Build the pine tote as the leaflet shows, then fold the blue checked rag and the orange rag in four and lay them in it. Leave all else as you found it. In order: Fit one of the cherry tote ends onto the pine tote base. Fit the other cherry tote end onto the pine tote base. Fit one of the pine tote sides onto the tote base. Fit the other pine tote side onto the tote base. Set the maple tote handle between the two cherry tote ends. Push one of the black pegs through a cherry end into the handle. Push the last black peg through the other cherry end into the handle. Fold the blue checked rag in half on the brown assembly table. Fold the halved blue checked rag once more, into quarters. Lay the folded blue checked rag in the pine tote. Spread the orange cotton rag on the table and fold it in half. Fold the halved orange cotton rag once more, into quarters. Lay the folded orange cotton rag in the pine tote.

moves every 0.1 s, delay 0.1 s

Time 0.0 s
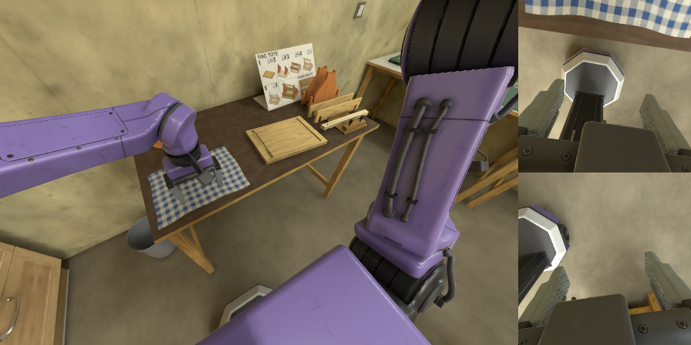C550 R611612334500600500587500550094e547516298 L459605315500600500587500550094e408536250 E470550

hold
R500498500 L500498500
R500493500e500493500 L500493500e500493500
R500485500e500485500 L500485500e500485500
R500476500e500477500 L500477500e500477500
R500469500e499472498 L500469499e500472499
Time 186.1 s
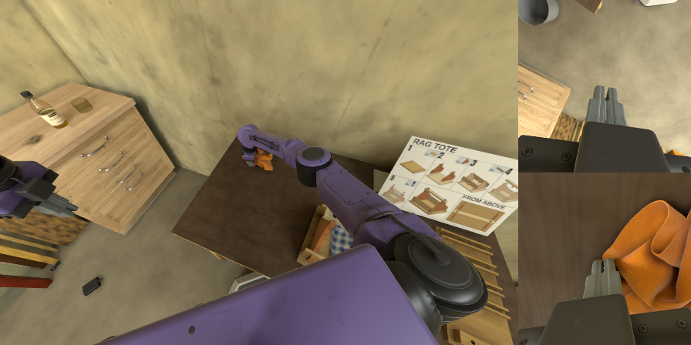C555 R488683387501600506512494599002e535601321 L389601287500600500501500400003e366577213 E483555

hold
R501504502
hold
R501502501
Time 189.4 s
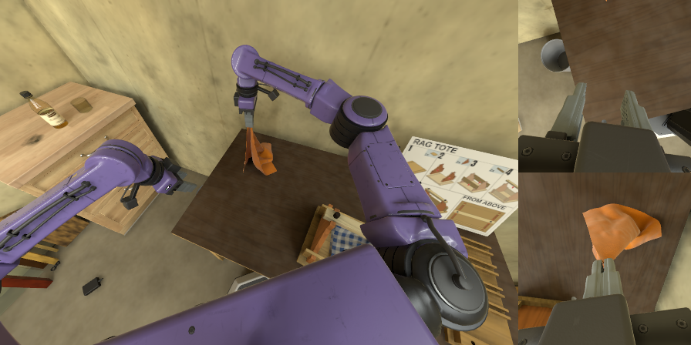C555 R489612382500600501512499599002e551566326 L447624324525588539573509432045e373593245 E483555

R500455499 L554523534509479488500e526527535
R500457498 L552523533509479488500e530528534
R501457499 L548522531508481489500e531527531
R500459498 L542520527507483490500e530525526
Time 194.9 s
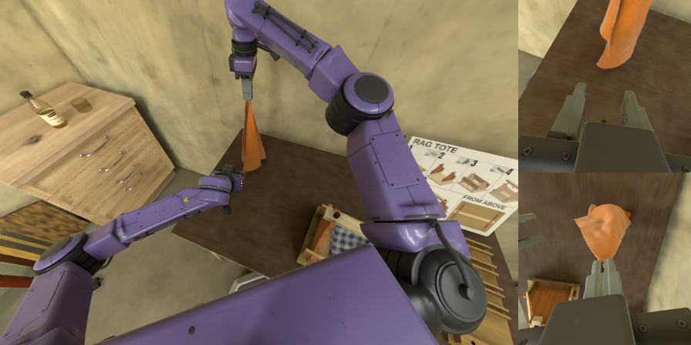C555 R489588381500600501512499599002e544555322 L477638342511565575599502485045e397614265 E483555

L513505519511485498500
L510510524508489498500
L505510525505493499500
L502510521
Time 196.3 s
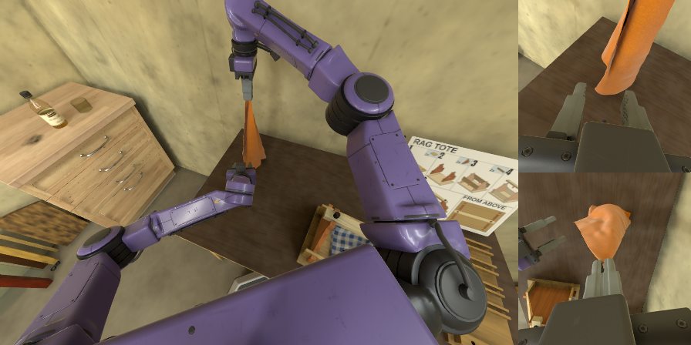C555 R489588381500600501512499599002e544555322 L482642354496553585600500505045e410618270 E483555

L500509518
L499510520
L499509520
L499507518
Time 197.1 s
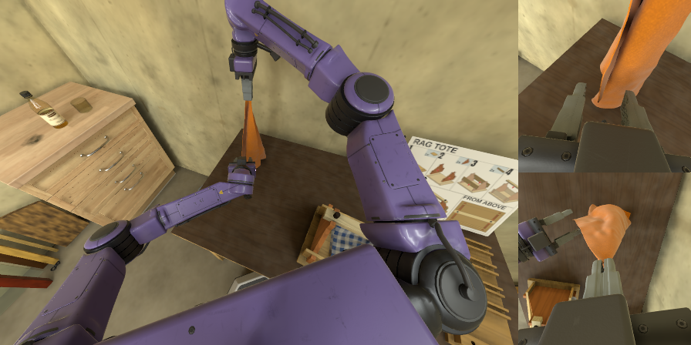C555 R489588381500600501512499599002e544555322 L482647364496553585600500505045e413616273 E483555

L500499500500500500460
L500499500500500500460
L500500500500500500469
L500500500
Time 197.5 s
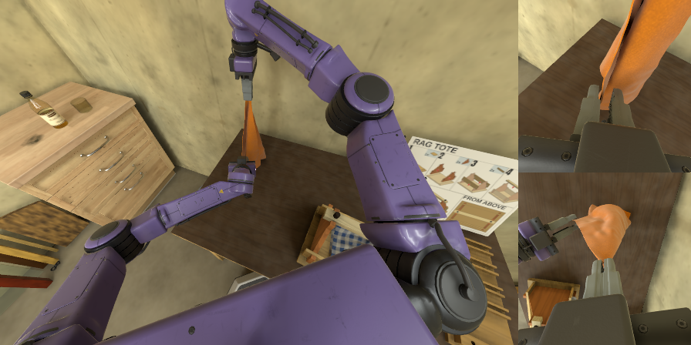C555 R489588381500600501512499599002e544555322 L482647364496553585600500505002e413616273 E483555

hold
hold
R499500494 L498497497499502501500
R499500487500501500500 L496494495498505503500
R499500478500502500500 L493489491496510505500e482491497
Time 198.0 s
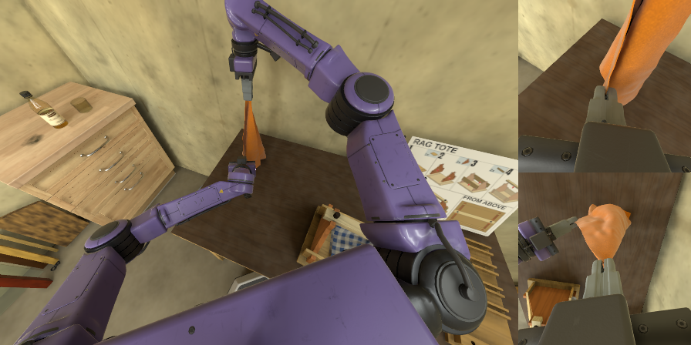C555 R489588381500600501512499599002e546555322 L482646364496553585600501504002e412615273 E483555

R499500470500503500500 L491485488495513507500
R498500463499503500500e529496500 L488480484494517509500
R498500458499504500500e529495499 L486477482493519510500
R498501455499504500500e527495498 L484475480492521511500
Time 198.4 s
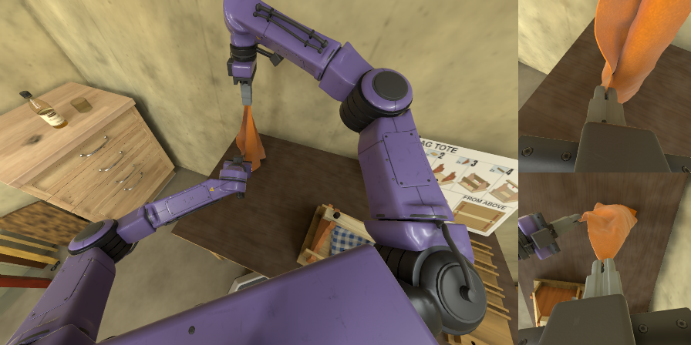C555 R488588372500600501514499599002e555553322 L479642360504558582599508490002e403610272 E483555

R498501454499504500500e526493496 L484475480491522512500
R498501453499504500500e524491494 L484475479491522512500
R498500452499504500500e520491494 L484475479491522512500
R498501452499505500500e517491494 L484475479491522512500
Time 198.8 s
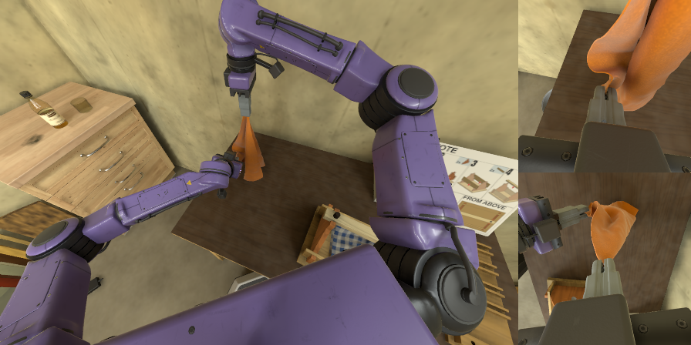C555 R488588358500600501519499598002e563550321 L474634354514566574592518466002e394601269 E483555

R498500453e515491494 L483475479491522512500
R498501454499504500500e513490494 L483475479491522512500
R497500455499504500500e510490494 L483475478491522512500
R498501456499504500500e508491494 L483475478491522512500
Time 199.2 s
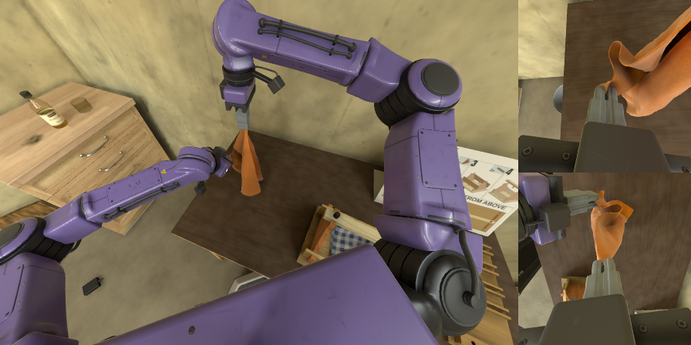C555 R487589343500600501523499597002e567548319 L469626347521574563579525444002e387592266 E483555

R498500457500504500500e506491494 L482475478491522512500
R498501458 L481475478491522512500
R498500460500503500500 L481475477491522512500
R498500461 L480476476491522512500
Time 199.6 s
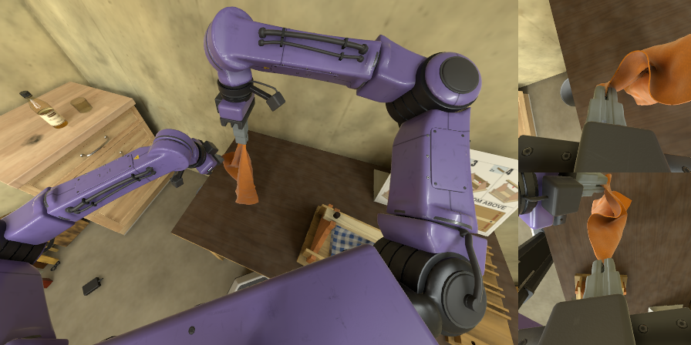C555 R487589330500600501527499596002e569545317 L463619340525583551560528425002e383585262 E483555

R498500462499503500500 L479476475491522512500e491481491
R498500463 L477477474491522512500e492484491
R498501464499502500500 L476477473491522512500e493484490
R498500464499502500500e499492497 L474477472491522512500e493483490
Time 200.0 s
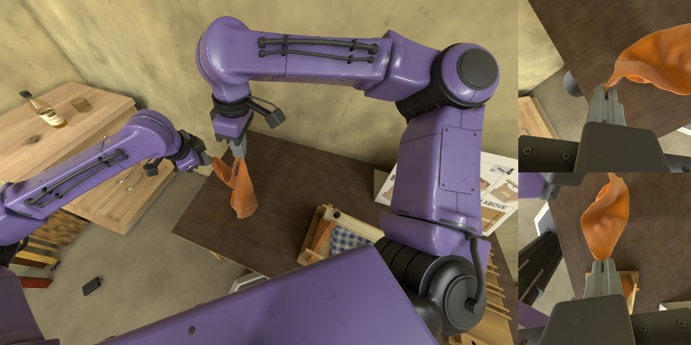C555 R486589318500600501529499596002e570541315 L456611333524590537537527411002e380579259 E483555

R499501465e498492496 L473478472491522512500e493482489
R499500464500502500500e497493495 L472479471491522512500e493483489
R499500465500502500500e496491494 L471479470491522512500e494482488
R498500464500503500500e495490494 L470479469491522512500e494482488
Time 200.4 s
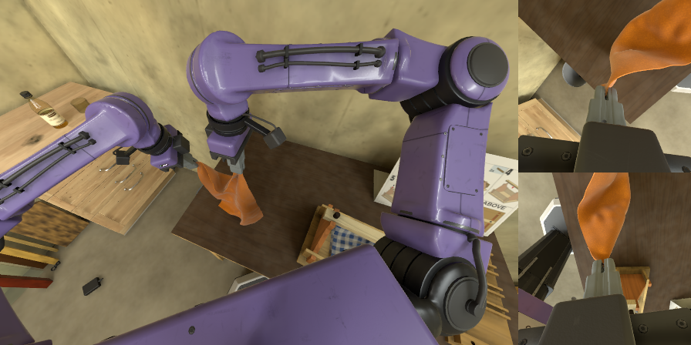C555 R486589307500600501531499595002e569539314 L448604324520595524512522403002e378574255 E483555

R498500464e494490494 L470479469491522512500
R498501464499502500500 L470479469491522512500
R498500465499502500500 L470479470491522512500
R499501467 L472480472491520512500
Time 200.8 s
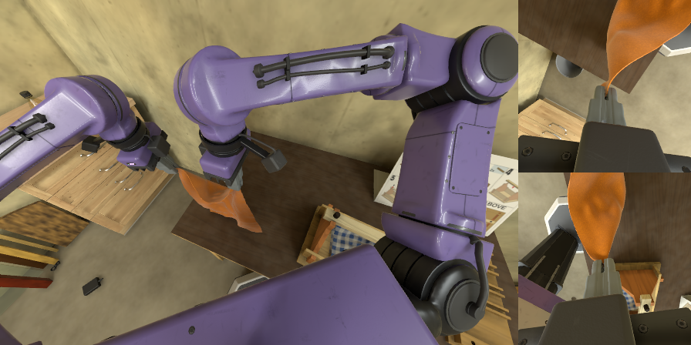C555 R485589297500600501534499594002e568536312 L440599315513598513490514402002e376570252 E483555

R499500469500502500500 L475482475492518511500
R499500473e493492495 L480485480494514509500
R499500478500502500500 L485489485495511506500
R500500486
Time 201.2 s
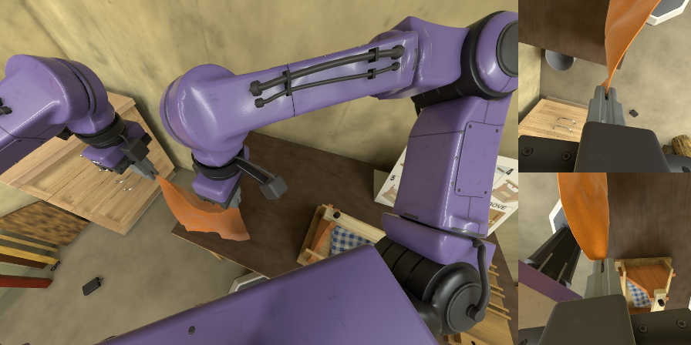C555 R485589286500600501536499593002e565532310 L432592306502600503468503405002e375563248 E483555

R500500493 L495497496
hold
hold
hold
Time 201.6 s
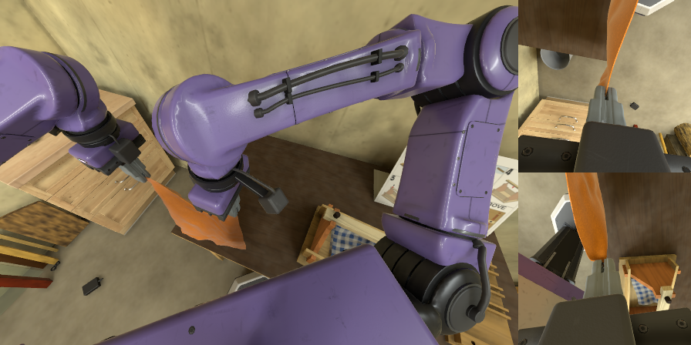C555 R485589284500600501537499593002e565532309 L430591305500600500464500407002e375562247 E483555

L500500500
hold
hold
hold
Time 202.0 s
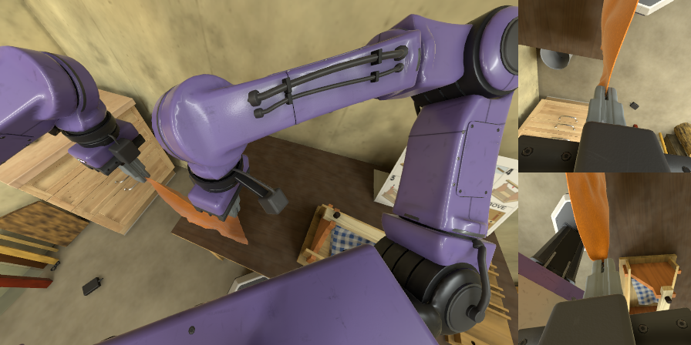C555 R485589284500600501536499593002e565532309 L430591305500600500464500407002e375562247 E483555

hold
hold
hold
hold
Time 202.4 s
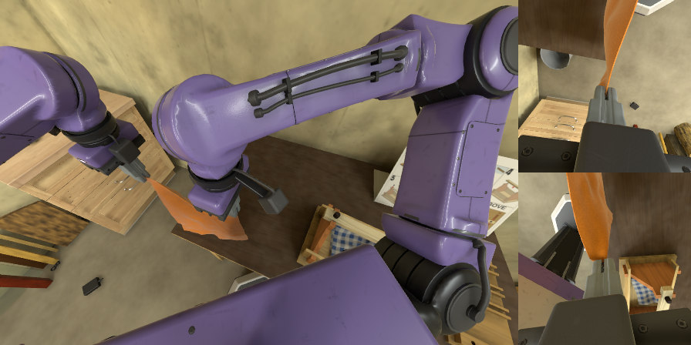C555 R485589284500600501536499593002e564532309 L430591305500600500464500407002e375562247 E483555

hold
hold
hold
hold
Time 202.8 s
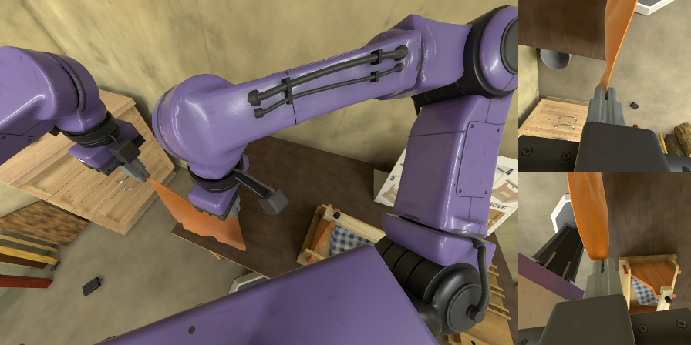C555 R485589284500600501536499593002e565532309 L430591305500600500464500407002e375562247 E483555

hold
hold
hold
hold
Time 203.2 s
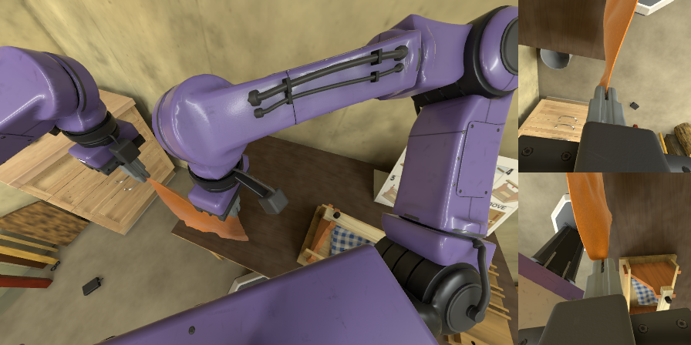C555 R485589284500600501536499593002e565532309 L430591305500600500464500407002e375562247 E483555

hold
hold
hold
hold
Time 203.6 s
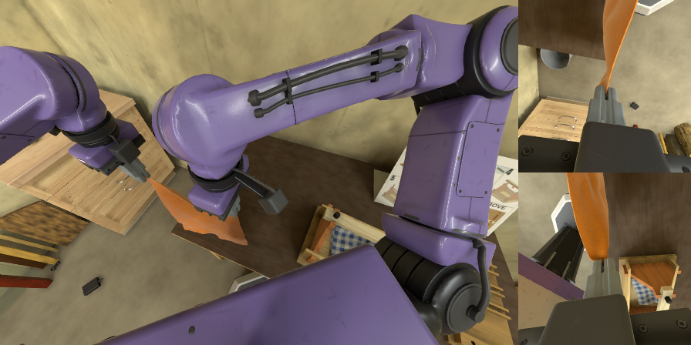C555 R485589284500600501536499593002e565532309 L430591305500600500464500407002e375562247 E483555

hold
hold
hold
hold
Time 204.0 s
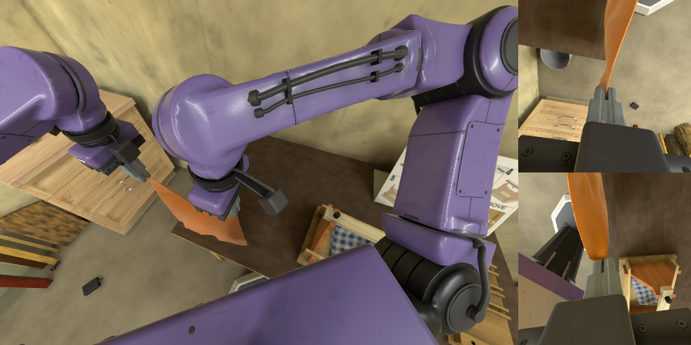C555 R485589284500600501536499593002e565532309 L430591305500600500464500407002e375562247 E483555

hold
R502504506 L502503506
R505508513 L505507513
R510514523 L509512524e509508521
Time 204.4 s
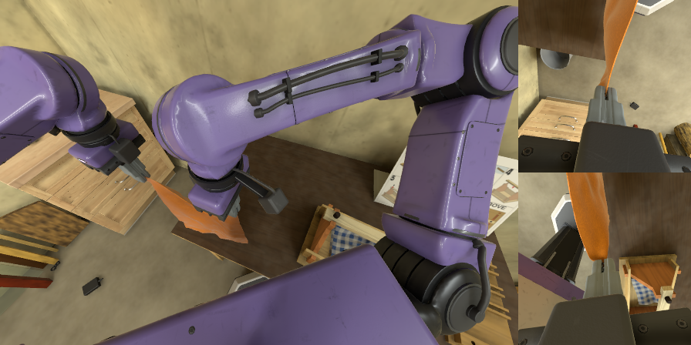C555 R485590284500600501536499593002e565532310 L430591305500600500464500407002e375562247 E483555

R514518531 L512517532e513512528
R516521535 L514519537e516514531
R516522537 L515521538
R516524536 L515523537
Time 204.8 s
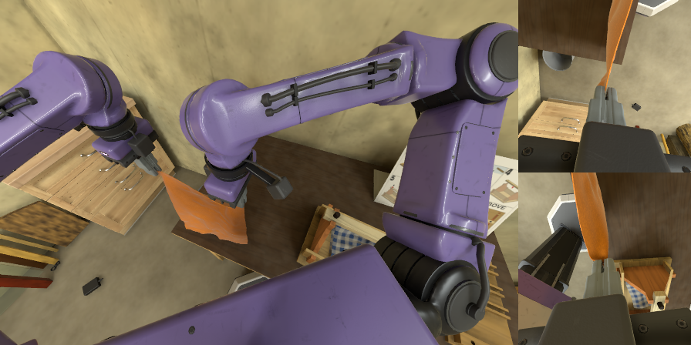C555 R489595293500600500536500593002e571539313 L433597315500600499464500407002e380566257 E483555

R515526536e519526510 L514526536
R515530535e518527510 L514529536
R514533535e517528510 L514533536
R514535535e516528508 L514535536
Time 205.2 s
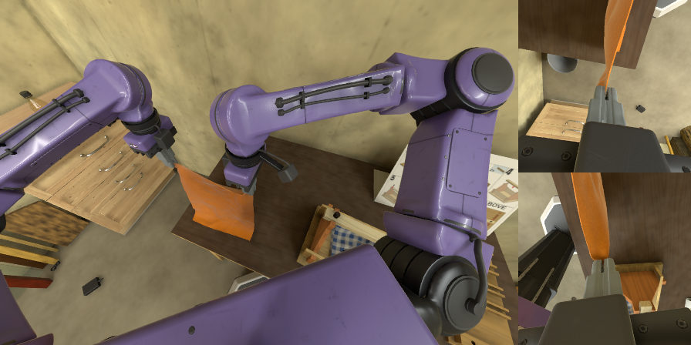C555 R493604305500600500536500593002e577547316 L438605326500600499464500407002e386571266 E483555

R514535535e515528507 L514536535
R514536534 L514536534
R514536534 L513536533e525526520
R514537534 L514537534
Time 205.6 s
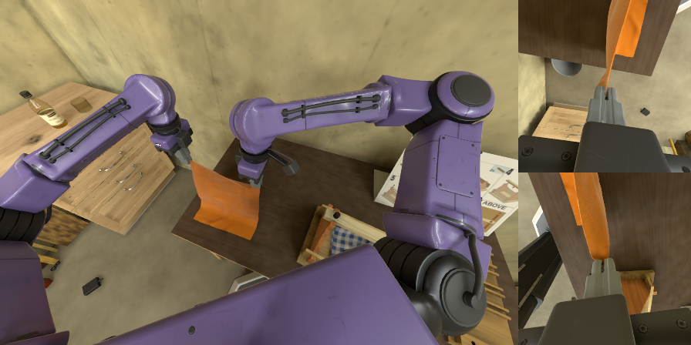C555 R498615316500600500536500593002e582555318 L442616337500600499464499407002e393578273 E483555

R514536534 L513537534
R514536534 L514537534
R514536534 L514537534
R514536534e508524502 L514537534e536520517
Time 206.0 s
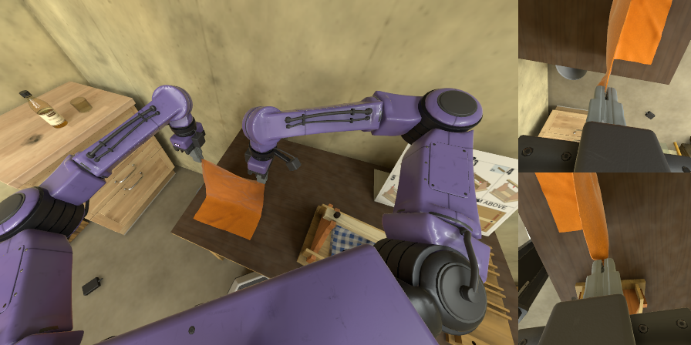C555 R502626326500600500536500593002e585562319 L446627348500600499464499407002e402584279 E483555

R514536534e506523502 L514536534
R514535533e507523501 L513536533
R513534532 L513534532
R511529527 L510529527
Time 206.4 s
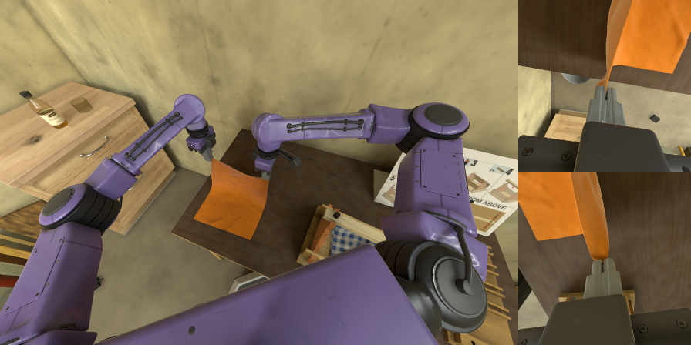C555 R506638337500600500536500593002e587570319 L450639359501600499464499407002e415590284 E483555

R508522521 L508522521
R505513513 L504514513
R502506506
L500502502
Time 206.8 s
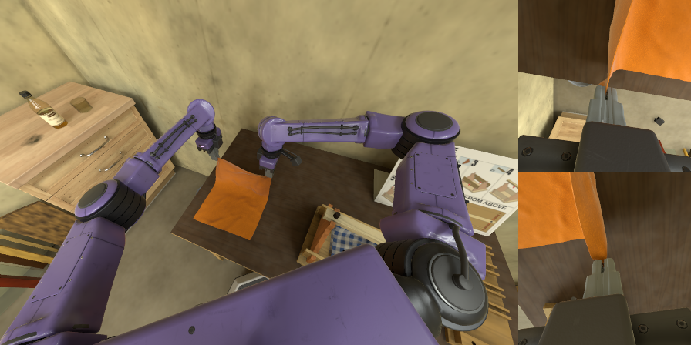C555 R508644343500600500536500593002e587572319 L453645365500600499464500407002e423591286 E483555

hold
hold
hold
hold
R497503494502500499500 L497502494503500500500
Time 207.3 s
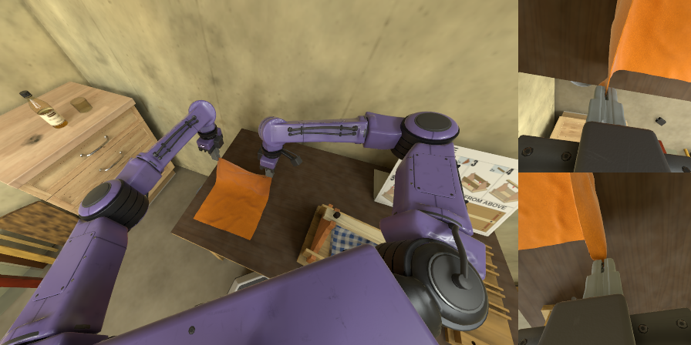C555 R509645344500600501536500593002e587573320 L453646365500600500464500407002e423591287 E483555

R494506486505500498500 L494506487506500498500
R489512474510500496500 L489512475510500497500
R484516464514500495500e483500508 L484516464513500494500e431526464
R481520457517500494500e472500511 L481520456516501493500e427530452
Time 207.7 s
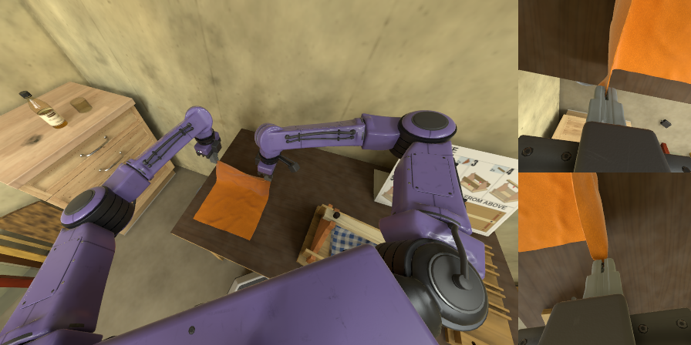C555 R506648338503600509536491593002e584572321 L450648360502600509464509407002e409595281 E483555

R479523453518500493500e461501514 L480523452517501493500e431531443
R480526453518500493500e449501515 L480525451518500493500e438528438
R480528454518500493500e438503514 L481528452518500493500e446524434
R481530455518500494500e429505511 L481530453517500493500e454521432
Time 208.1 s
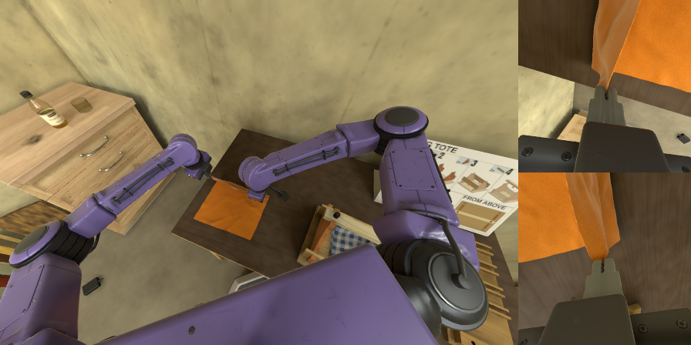C555 R501655326510596525535473590002e575573324 L445655347508596526465527410002e393602268 E483555

R481532455518499494500e421510506 L482531454517501493500
R481533456518499494500 L482532455517501493500
R482533457517500495500 L482532456517501494500
R483532460514500496500 L484532459514500494500
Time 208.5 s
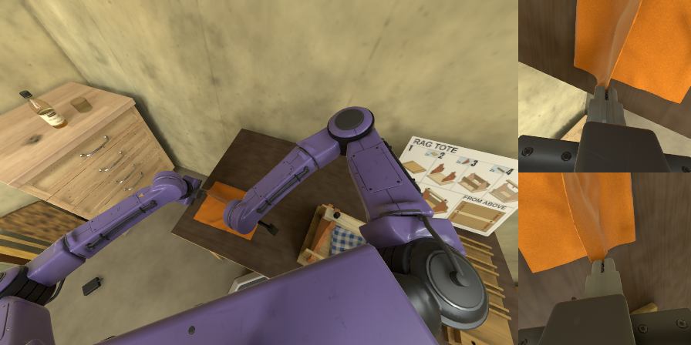C555 R495665312516588544532453583002e552575327 L439665333515589543467546417002e380609247 E483555

R485531463510500497500 L485531462511500496500
R486529468506500498500e450525482 L488529467507500497500
R488528472503500499500e462525483 L489528471
R491525477e474524486 L491525477
